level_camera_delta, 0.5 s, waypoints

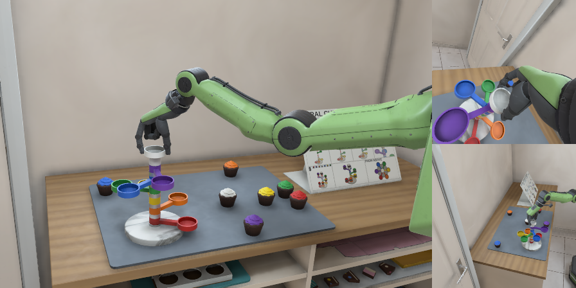R -146 414 1096, 0 100 0, -88 0 48, 28, tips -2 16 125, 33 73 125, 6 45 70, -10 42 62. Base. Camera 671, 2 34 94, 100 -5 0

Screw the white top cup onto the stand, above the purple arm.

R500500500500500500492t521513498i484488497m500500499r500500500
